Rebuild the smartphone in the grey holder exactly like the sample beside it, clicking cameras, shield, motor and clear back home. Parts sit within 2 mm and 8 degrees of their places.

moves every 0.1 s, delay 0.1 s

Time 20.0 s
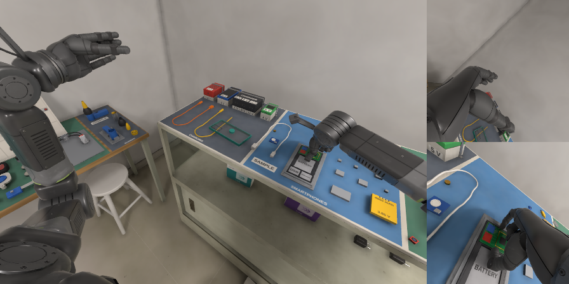C540 R588614365498600505562497579029t516517606i516578608m506545564r490541558l479541552e607568270 L444523364586501552552504414096t515512623i521394624m504394625r487393622l472396602e408602308 E522540

R501488499i499502502m500499507
R501492499m500499507r500499506l500499505
R501495499m500500506
Rr500500504
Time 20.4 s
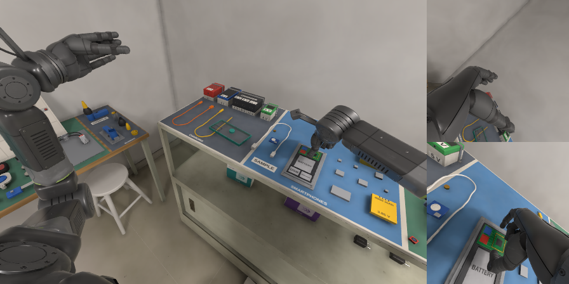C540 R588610366498600506562497579033t515514609i515581611m506543572r490540563l478540557e607567271 L444523364586501552552504414096t515512623i521394624m504394625r487393622l472396602e408602308 E522540

Rr500500502l500500502
Rm500500501r500500502
Rm500500501
R500495499t501504497i501495497l501499501
R499488499501500500500r500500501
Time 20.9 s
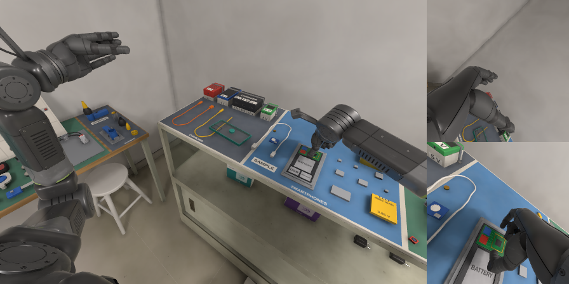C540 R588609366498600506562497579030t516516608i516578609m506544574r490540565l478539559e607567271 L444523364586501552552504414096t515512623i521394624m504394625r487393622l472396602e408602308 E522540

R492485504503499499500t501505498
R481490512506499498500t500504499i500497499
R472497519509499497500t500502499
R469501522510500497500t500503499i500496499m500500497r500500497l500501498
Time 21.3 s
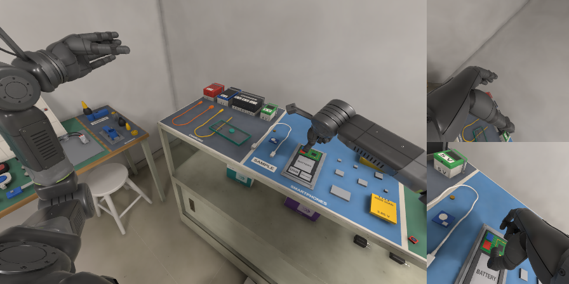C540 R580606372501599515561488579024t516520606i516574607m506544574r490540566l479539559e603566274 L444523364586501552552504414096t515512623i521394624m504394625r487393622l472396602e408602308 E522540

R469503522507499498500t500499500i500499500m500500501r501500500l500501500
R469504523502499499500t500501500i500498500m500500499r500500499e469500520
R471505523496499500500t500500501i500500501m500500502r500500502l500500502e461494524
R472505524491499501500t500501500i500498500m501500500r500500501l501500500
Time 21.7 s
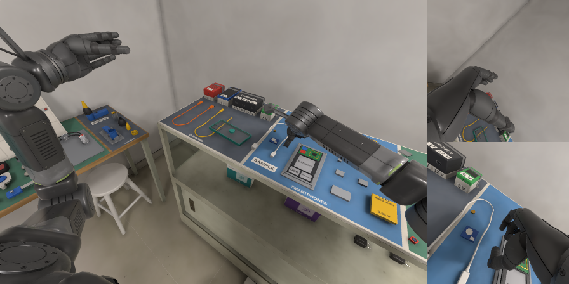C540 R569608381502599516560486579022t516521606i517572607m506544574r490540565l478540559e591566283 L444523364586501552552504414096t515512623i521394624m504394625r487393622l472396602e408602308 E522540

R477507519489499501500i500501500m500500501r500500501l500499500
R485508512490500500500
R493508504494500499500i500501500e473492510
R498507500
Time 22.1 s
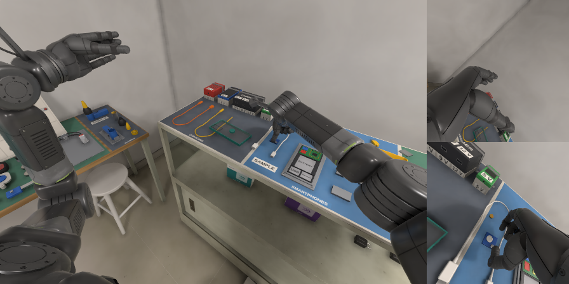C540 R562611386502600502559497581022t516521606i517573607m506544574r490540566l478539559e574563290 L445523364586501552552504414096t515512623i521394624m504394625r487393622l472396602e409602307 E522540

R502504498500500500500
hold
hold
hold
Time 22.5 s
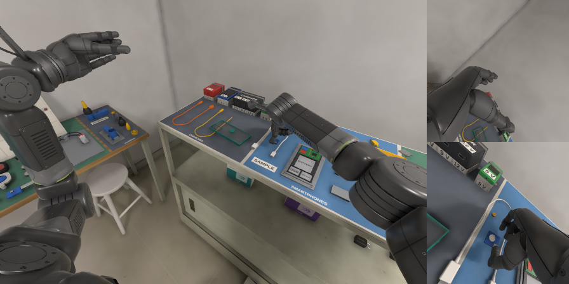C540 R562613386502600502559497581022t516521606i517573607m506544574r490540566l478539559e573563290 L445523364586501552552504414096t515512623i521394624m504394625r487393622l472396602e408602308 E522540

hold
hold
R501505499
R502512499
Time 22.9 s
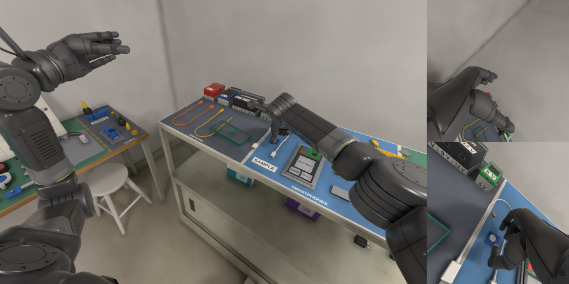C540 R562614387502600502559497581022t516521606i517573607m506544574r490540566l478539559e573564290 L445523364586501552552504414096t515512623i521394624m504394625r487393622l472396602e409602308 E522540

R501512499500501501500
R501507499
R501502499501500500500
hold
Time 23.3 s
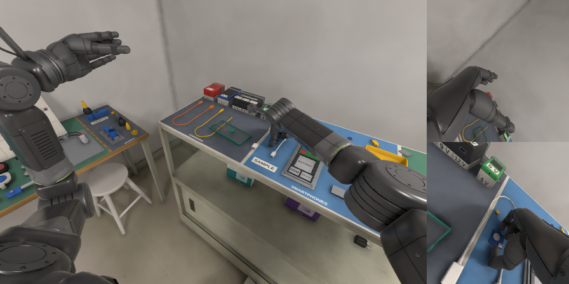C540 R562617387501600502560498580022t516521606i517573607m506544574r490540566l478539559e573566290 L445523364586501552552504414096t515512623i521394624m504394625r487393622l472396602e409602308 E522540

R501499498
hold
hold
Rt501505500i500495500
hold
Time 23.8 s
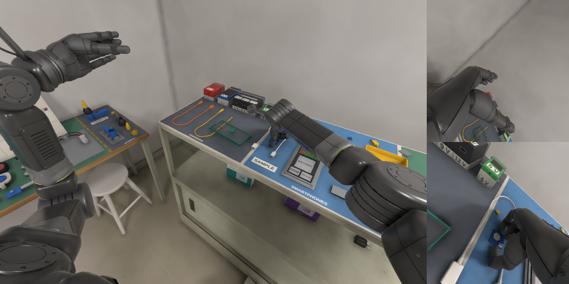C540 R562618387501600503559497580019t516523606i517571608m506544574r490540566l478539559e573566290 L445523364586501552552504414096t515512623i521394624m504394625r487393622l472396602e408602308 E522540

Ri501495500
Ri501495500
Ri500495500
Rt500499499i500499499m500500499r500500499
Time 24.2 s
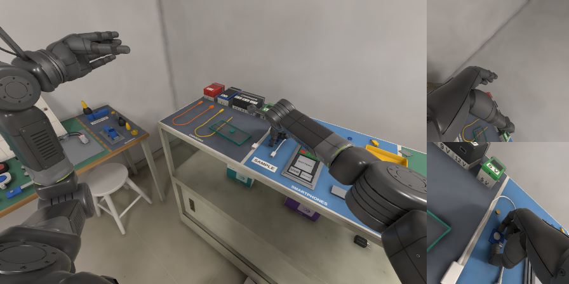C540 R562617387501600503559497580015t517525607i517567608m506544574r490540566l478539559e573566290 L445523364586501552552504414096t515512623i521394624m504394625r487393622l472396602e408602308 E522540

Rt500502499i500498499m500500497r500500497l501501498
Rl501501497
Rt500504499i500496499m500500497r500500497
Ri501495499m500500497r500500497l501500498
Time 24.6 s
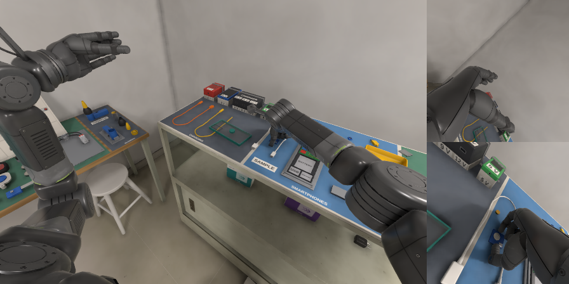C540 R562617387501600503559497580015t517526606i517567608m506544571r490540563l479540557e573566290 L445523364586501552552504414096t515512623i521394624m504394625r487393622l472396602e409602308 E522540

Rm500500497r500500497l500500498
Rm500500497r500500497l500500498
Rm500500497r500500497l500500498
R501498499
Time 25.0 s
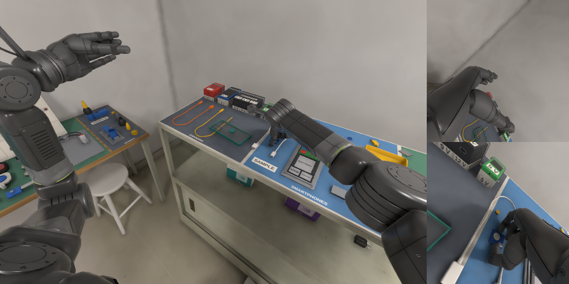C540 R562617387501600503559497580015t517525607i518567608m506544567r490540559l479540554e573566290 L445523364586501552552504414096t515512623i521394624m504394625r487393622l472396602e409602308 E522540

R501491498m500500497r500501498l500501498
R501484496502500500500
R502481486505500500500
R504483475508501500500m500501499r499502499l500501499e543496485
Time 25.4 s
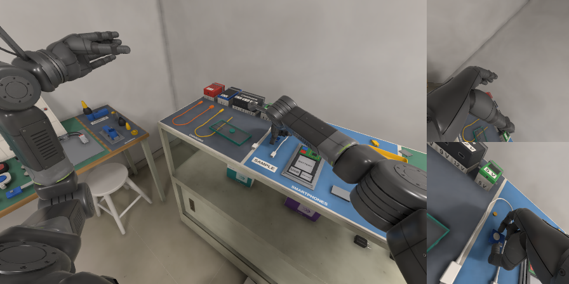C540 R562612384502600507560493580014t517526607i517567608m506544565r490541558l478541552e578564288 L445523364586501552552504414096t515512623i521394624m504394625r487393622l472396602e409602307 E522540

R506487463509501500500
R507490453509501500500
R507493446507501500500
R508495442502501500500e540500472
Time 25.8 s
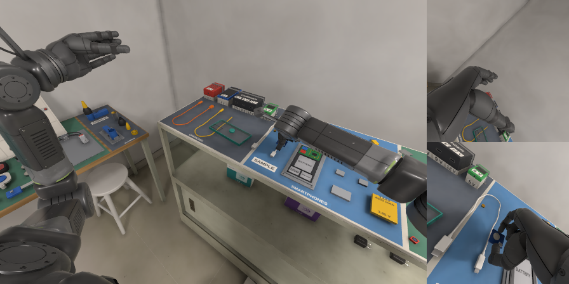C540 R564608365502598519561484578015t517526607i517567608m506545564r490542557l478541552e599565278 L445523364586501552551505414096t515512623i521394624m504394625r487393622l472396602e408602308 E522540

R507497445496501500500e531496476
R507499452491501500500
R505503463488501501500
R504505476489501501500
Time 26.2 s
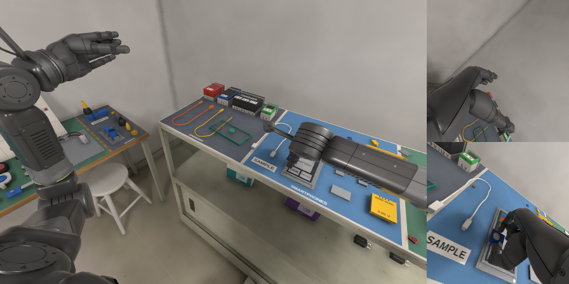C540 R567608348502600508562493578015t517526607i517567608m506545564r490542557l478541552e608564270 L444523364586501552552504414096t515512623i521394624m504394625r487393622l472396602e408602308 E522540

R502508487492500500500
R501508494495500500500
R501506497
hold
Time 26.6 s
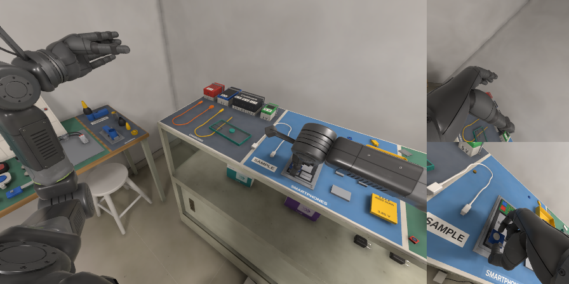C540 R567612345502600502562498578015t517526607i517567608m506545564r490542557l478541552e609565270 L444523364586501552552504414096t515512623i521394624m504394625r487393622l472396602e408602308 E522540

hold
hold
R501502498497499501500
R501504498494499502500
R501504498495499502500
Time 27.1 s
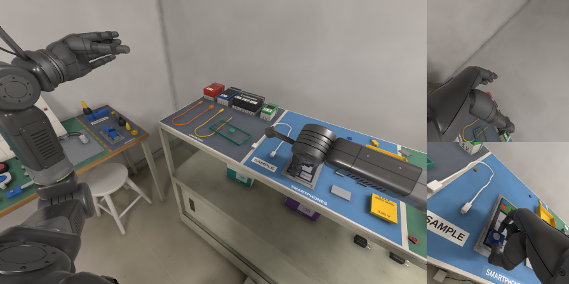C540 R567612345501600499562500579015t517526607i517567608m506545564r490542557l478541552e608565270 L444523364586501552552504414096t515512623i521394624m504394625r487393622l472396602e408602308 E522540

R500503498
R500502500
R500500502502500500500
R501500500507500501500
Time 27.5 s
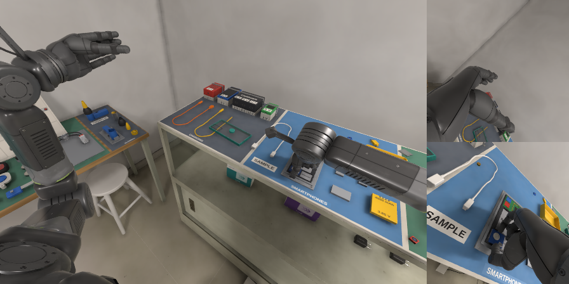C540 R567614345500600496561503579015t517526607i517567608m506545564r490542557l478541552e608566270 L444523364586501552552504414096t515512623i521394624m504394625r487393622l472396602e408602308 E522540

R501501498511500501500
R501502497509500501500
hold
R501501498
